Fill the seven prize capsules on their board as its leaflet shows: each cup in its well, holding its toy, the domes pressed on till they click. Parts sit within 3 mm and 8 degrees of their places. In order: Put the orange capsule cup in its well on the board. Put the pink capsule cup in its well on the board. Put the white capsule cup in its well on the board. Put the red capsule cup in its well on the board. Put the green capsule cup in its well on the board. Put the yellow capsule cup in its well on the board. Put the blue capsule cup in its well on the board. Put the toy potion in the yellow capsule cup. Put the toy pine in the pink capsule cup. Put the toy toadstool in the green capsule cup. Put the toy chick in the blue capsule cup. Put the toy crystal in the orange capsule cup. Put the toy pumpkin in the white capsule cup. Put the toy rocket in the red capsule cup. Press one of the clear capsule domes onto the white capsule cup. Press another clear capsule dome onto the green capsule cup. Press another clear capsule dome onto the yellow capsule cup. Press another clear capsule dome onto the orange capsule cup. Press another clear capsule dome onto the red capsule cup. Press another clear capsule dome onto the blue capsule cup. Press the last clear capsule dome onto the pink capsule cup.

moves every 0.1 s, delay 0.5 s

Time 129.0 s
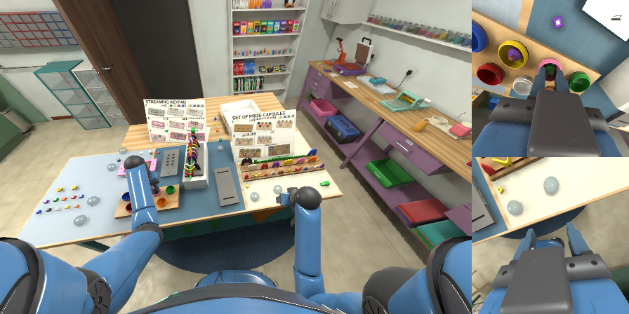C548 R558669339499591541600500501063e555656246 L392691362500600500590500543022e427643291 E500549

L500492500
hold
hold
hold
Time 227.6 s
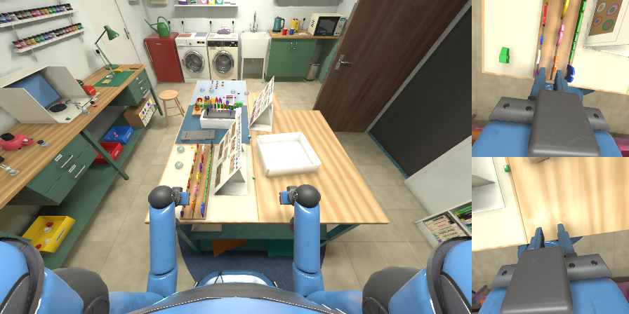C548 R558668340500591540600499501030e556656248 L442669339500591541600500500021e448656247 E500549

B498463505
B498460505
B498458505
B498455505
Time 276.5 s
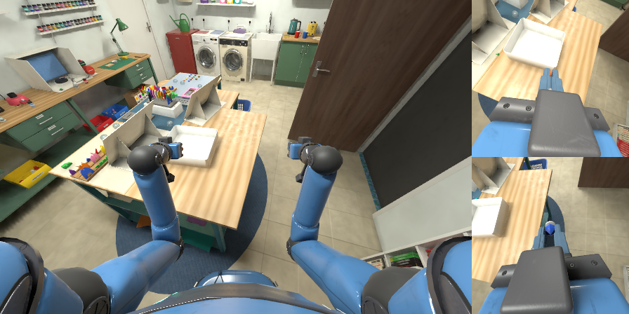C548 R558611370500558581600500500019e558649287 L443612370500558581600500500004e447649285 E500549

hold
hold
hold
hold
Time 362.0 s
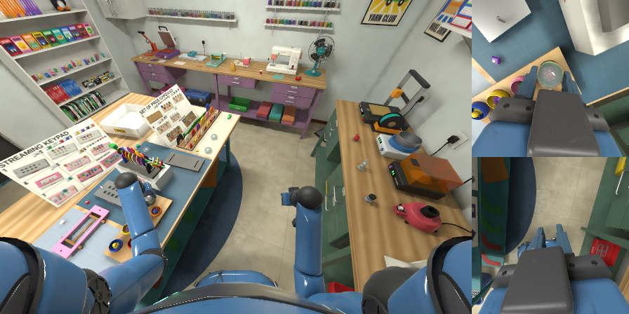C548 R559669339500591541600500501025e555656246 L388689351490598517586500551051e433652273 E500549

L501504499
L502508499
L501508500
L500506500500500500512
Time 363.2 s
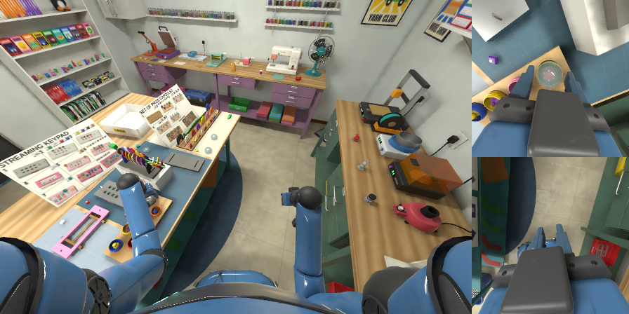C548 R559669339500591541600500501025e555656246 L388692351490598517586500551063e433652273 E500549

L500479500
L500482500
L500490500
hold
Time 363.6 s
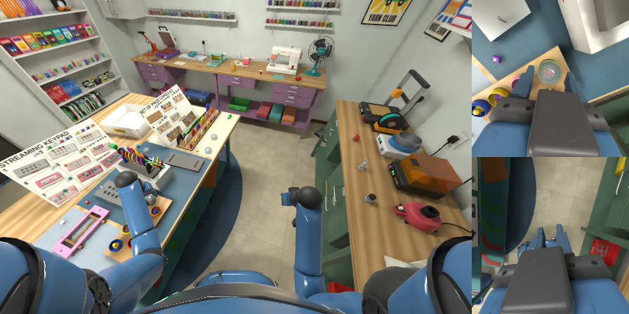C548 R559669339500591541600500501025e555656246 L388688351490598517586500551063e433652274 E500549

hold
hold
hold
L512498496502503501500
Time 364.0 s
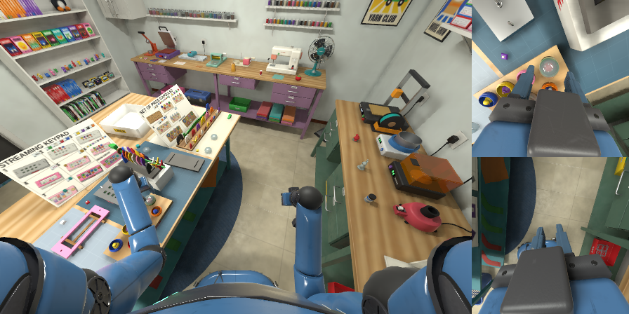C548 R559669339500591541600500501025e555656246 L388679351490598517586500551063e431651276 E500549

L525495493503506501500
L537493490504508502500
L545491488505510502500
L550491487505512502500
L551491487505513502500
L551491487506514501500
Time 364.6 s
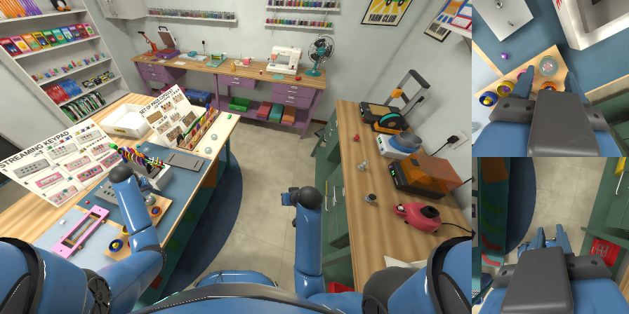C548 R559669339500591541600500501025e555656246 L390679350490598518587500549063e433651275 E500549

L551491487506515501500
L551491488506516501500
L548492489505515500500
L538494491504512499500
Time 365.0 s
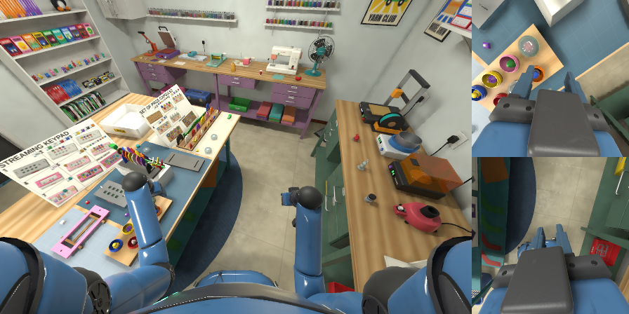C548 R559669339500591541600500501025e555656246 L406675346490596525592500538063e441655264 E500549

L526495494503509499500
L514497497502505500500
hold
hold
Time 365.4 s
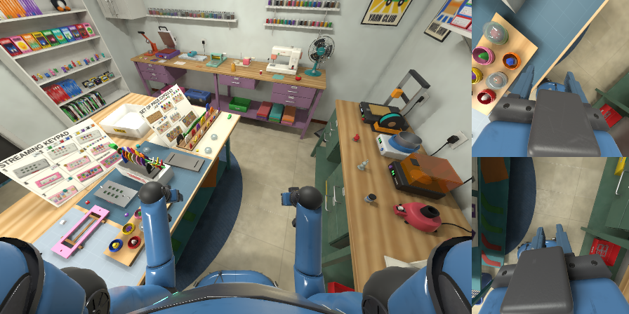C548 R559669339500591541600500501025e555656246 L431671340494593536599501514063e447656250 E500549

hold
B501499500
B503498500
L500500500 B507496500
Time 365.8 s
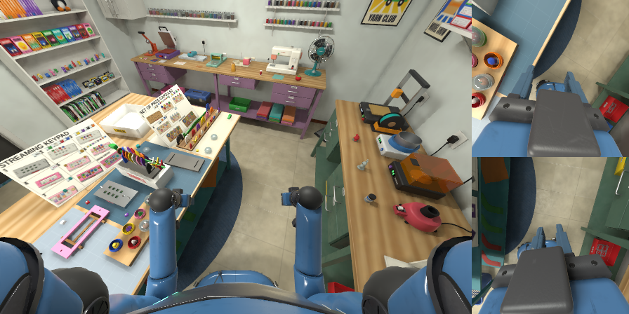C548 R559669339500591541600500501025e555656246 L443669337499591541600500501063e447656244 E500549

B512494500
B517491500
B522489499
B527486500
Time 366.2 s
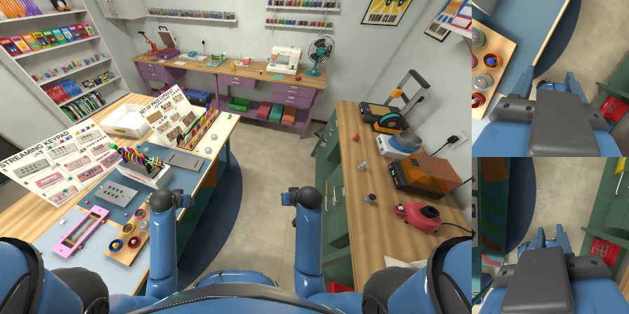C548 R559669339500591541600500501025e555656246 L443669337500591541600500501063e448656244 E500549

B530485500
B533483500
B536482500
B539480500
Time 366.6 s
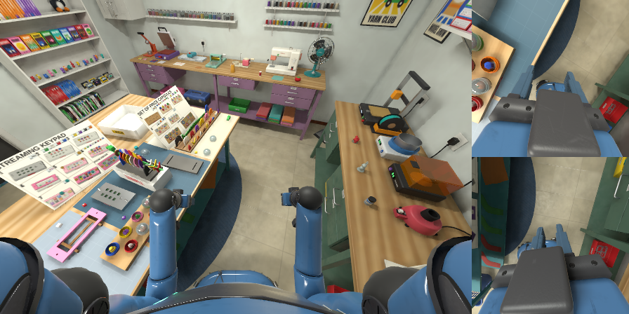C548 R559669339500591541600500501025e555656247 L444669337500591541600500501063e448656245 E500549

B540480500
B541479500
B541479500
B541479500
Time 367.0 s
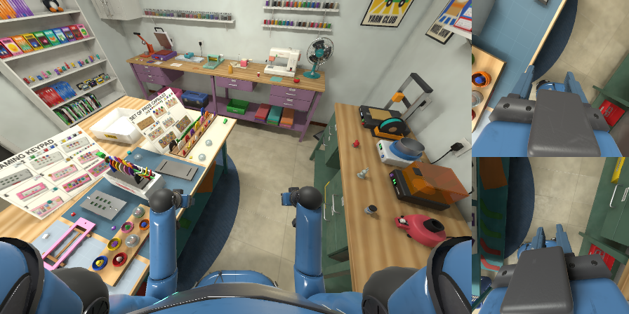C548 R559669339500591541600500501025e555656246 L443669337500591541600500501063e448656244 E500549

B541480500
B539480500
B536481500
B533483500
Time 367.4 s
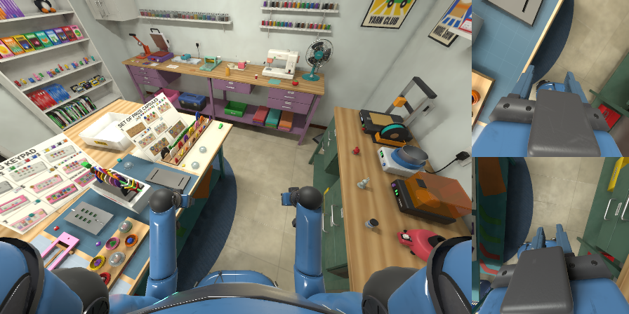C548 R559669339500591541600500501025e555656246 L443669337500591541600500501063e447656244 E500549

B530485500
B527487500
B522489500
B518491500
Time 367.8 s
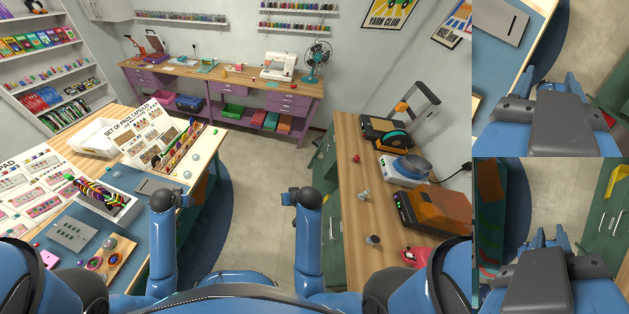C548 R559669339500591541600500501025e555656246 L443669337500591541600500501063e447656244 E500549

B513493500
B508496500
hold
B504501500
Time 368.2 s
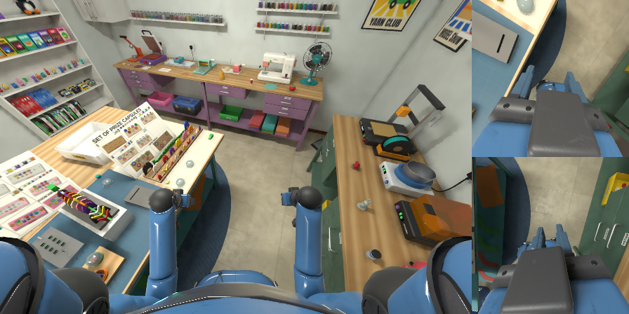C548 R559669339500591541600500501025e554656246 L443669337499591541600500501063e447656244 E500549

B511503500
B519506499
B526508499
B531509500
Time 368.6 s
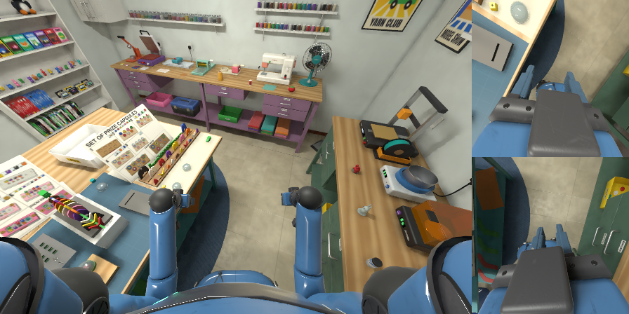C549 R559669339500591541600500501025e554656246 L443669336499591541600500501063e447656243 E500549

B535509500
B536510500
B537511500
B536510499
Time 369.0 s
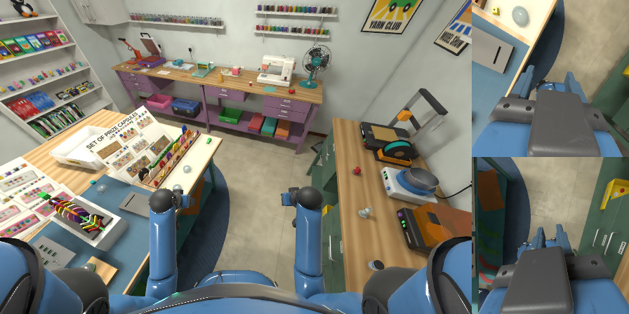C548 R559669340500591542600500501025e555656248 L443668338499591542600500501063e447656246 E500549

B533509499
B529508500
B524507500
B518505500
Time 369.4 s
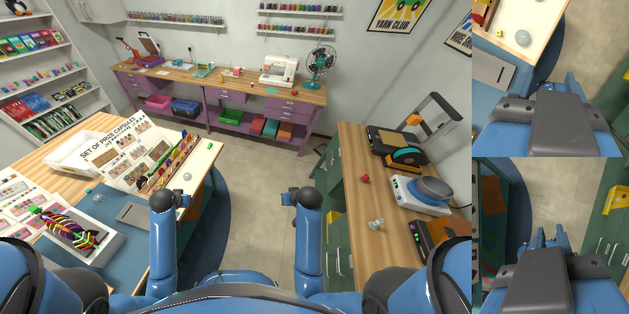C548 R559669339500591541600500501025e555656246 L443669337500591541600500501063e448656243 E500549

B510503500
hold
hold
L501499498500501500500
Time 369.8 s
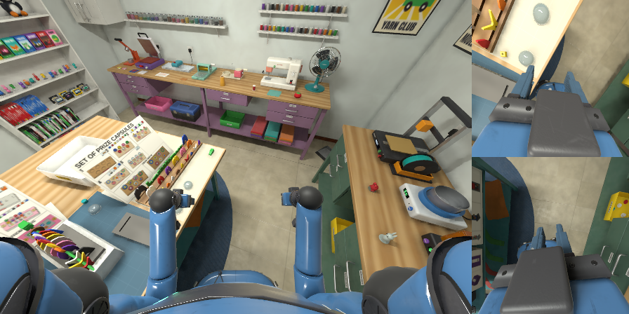C549 R559669339500591541600500501025e555656247 L443669336500591541600500501063e447656245 E500549

hold
hold
L493495493500497500500
L485488483500494500500
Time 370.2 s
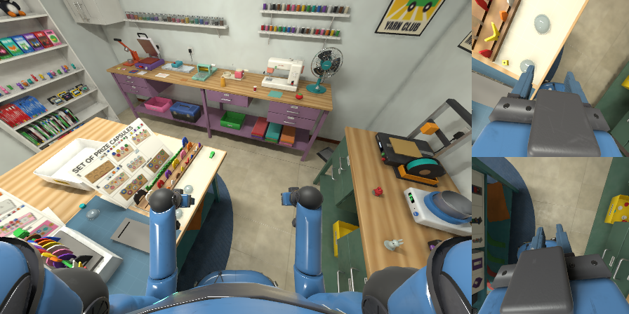C549 R559669339500591541600500501025e555656245 L444669336500591541600500501063e448656243 E500549

L476481478500491500500
L468476480500489500503
L460475494503487501500
L454477507505486502500
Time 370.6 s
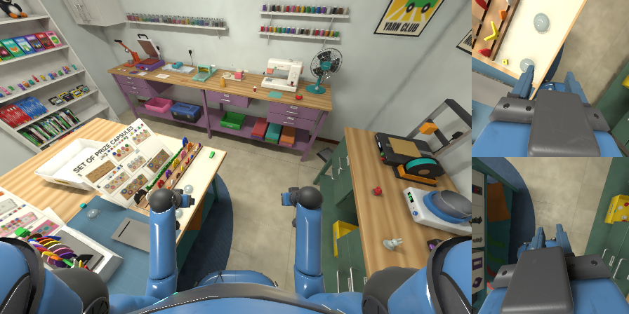C548 R559669339500591541600500501025e555656246 L443669337500591541600500500063e447656244 E500549

L450478511506485503500
L448479509508485504500
L447479504509485504500
L448479498509485505503
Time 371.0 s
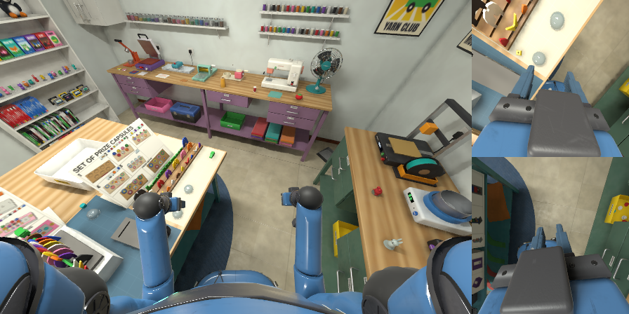C548 R559669339500591541600500501025e555656247 L433661329495591541599500513063e448656243 E500549

L448478494508485506500
L449478494506486505500
L453483504501490501500
L456490515496493498500
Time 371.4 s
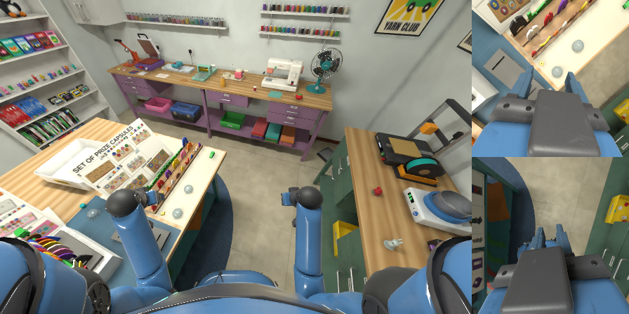C548 R559669339500591541600500501025e555656246 L412652331482586547594501534066e446656251 E500549

L454497520494494497500
L451501517494494497503
L449504509495494496500
L449506501495493496504
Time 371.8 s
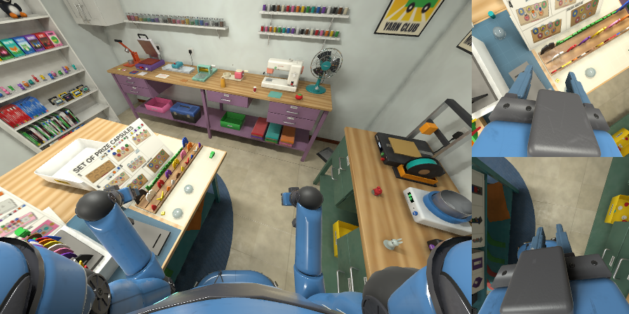C548 R559669339500591541600500501025e555656247 L390642330466579551585501553069e441656257 E500549

L449509494494493495500
L449510490493493494500
L450512488493494494500
L451513488493495494500
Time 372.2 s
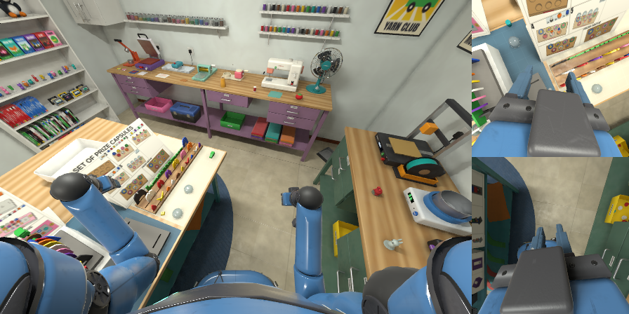C548 R559669339500591541600500501025e555656246 L370640336465584542579502561069e426651272 E500549

L451514488495496495500
L452516490497496497500
L457525493497498497500
L464534498497501498500
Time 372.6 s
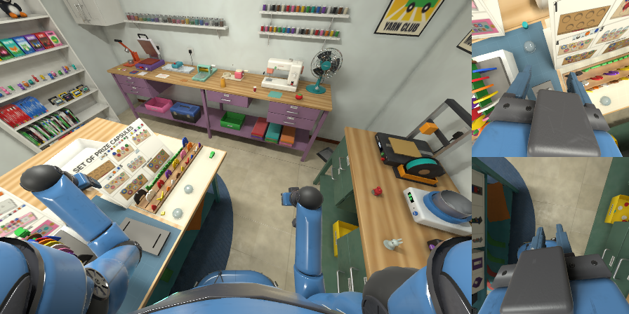C548 R559669339500591541600500501025e555656246 L347644335469590530573502569073e411644279 E500549

L476543504497505498500
L489549509497507497500
L500549513497509497500
L506547514497510497500
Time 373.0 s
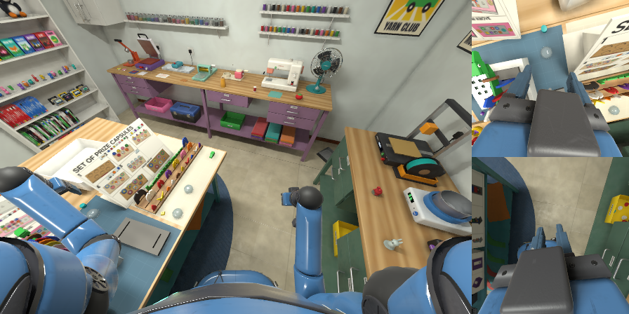C548 R559669339500591541600500501025e555656246 L326651330475595521568501573073e398635280 E500549

L507537511498508497500
L506525508499506498500
L504513504
L502504501500501500500
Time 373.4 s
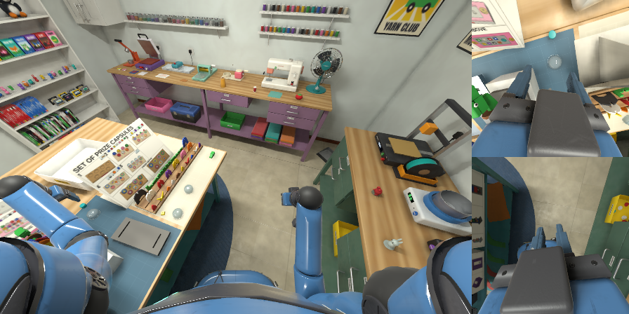C548 R559669339500591541600500501025e555656246 L315669331482597517572501569073e393630281 E500549

hold
hold
hold
hold
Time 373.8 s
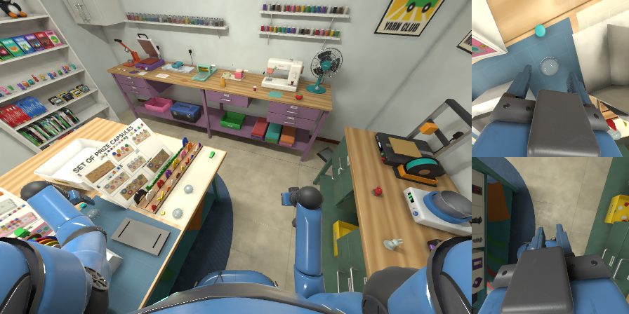C548 R559669339500591541600500501025e555656246 L317685336488598516580500560073e391628284 E500549

L499500500
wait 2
L500500499
hold
L500501500500500500494
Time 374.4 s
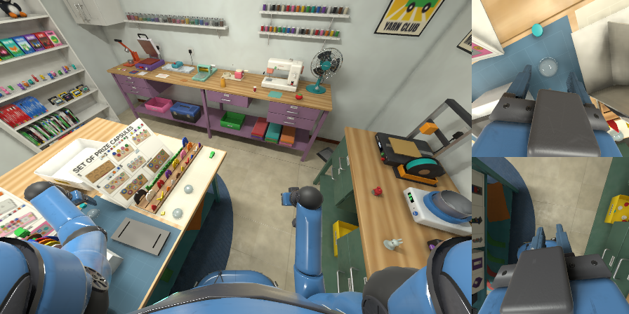C548 R559669339500591541600500501025e555656246 L317686336488598516581500559073e392628284 E500549

L500508499
L500516498500500500493
L500519498
L500518499
L500516499
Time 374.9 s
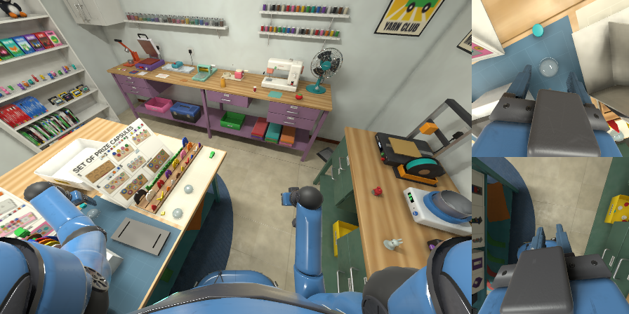C548 R559669339500591541600500501025e555656246 L317686336488598516581500559073e391628284 E500549

L500516499
L500515500
L500513500
L500508500
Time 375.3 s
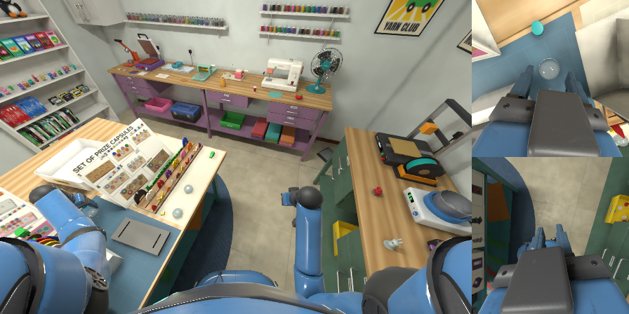C548 R559669339500591541600500501025e555656246 L317692335488598516581500559066e391628284 E500549

hold
hold
L500499500501500500478
hold
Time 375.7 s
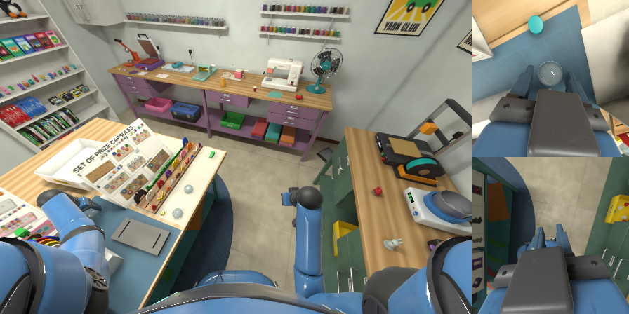C548 R559669339500591541600500501025e555656246 L317699335488598516581500559066e390627285 E500549

hold
hold
hold
hold
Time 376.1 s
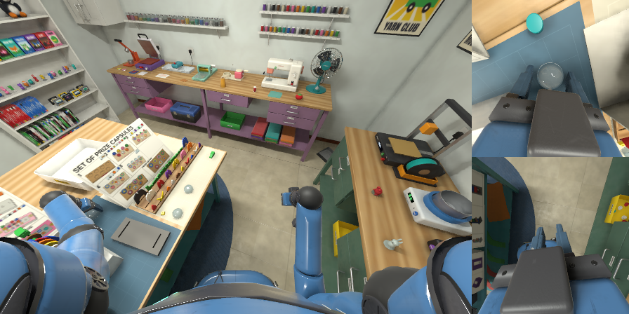C548 R559669339500591541600500501025e555656246 L317701335488598516581500559066e390626285 E500549

L501498499
L500492500
L500485500
L500476500
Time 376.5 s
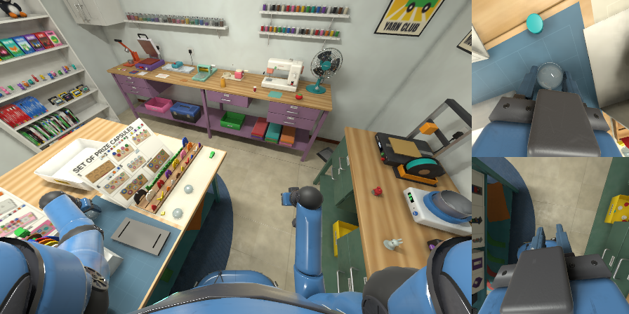C548 R559669339500591541600500501025e555656246 L317701335488598517581500559050e390626285 E500549

L500470500
L500466500
L500467500
L500473500
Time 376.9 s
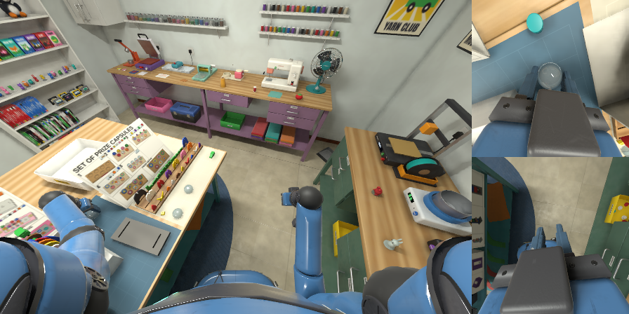C548 R559669339500591541600500501025e555656246 L317700335488598517581500559048e390627284 E500549

L500482500
L500491500
hold
hold
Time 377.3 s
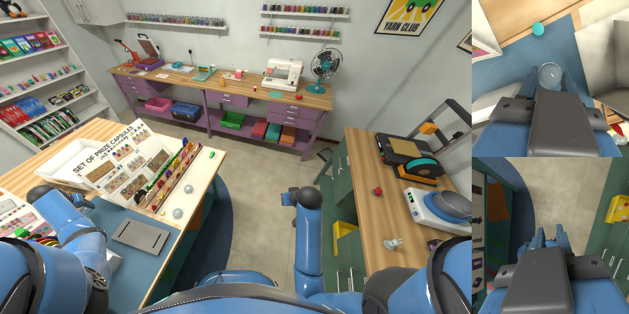C548 R559669339500591541600500501025e555656246 L317688335488598517581500559048e392629283 E500549

hold
R500490505503500500500 L498488497500499501500
R500479511506500500500 L497474494501498502500
R500469517508500500500 L495462491502497503500
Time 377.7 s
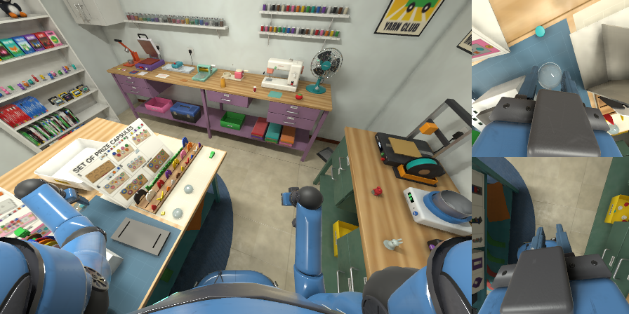C548 R559669339500591541600500501025e555656246 L317679335488598516581500559048e391628284 E500549

R499461521510500500500 L494455489503496504500
R499457523511500500500 L493451488503495504500
R499456523512500500500 L493450487503494504500
R499456524512500500500 L492449488503495504500
